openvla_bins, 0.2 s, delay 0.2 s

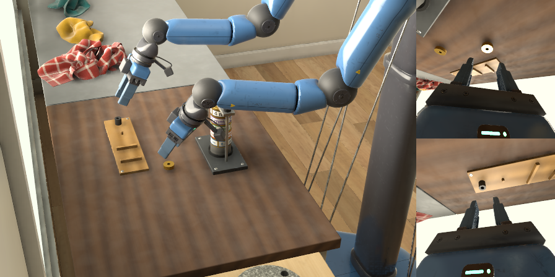R -252 -121 1870, -47 81 35, 30 52 -80, 34. L -101 22 1700, -45 59 67, -47 48 -74, 54. Base. Camera 1028, 0 -83 -55

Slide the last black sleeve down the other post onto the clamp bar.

128 129 129 128 128 128 93 128 128 128 128 128 128 145 128 128 128
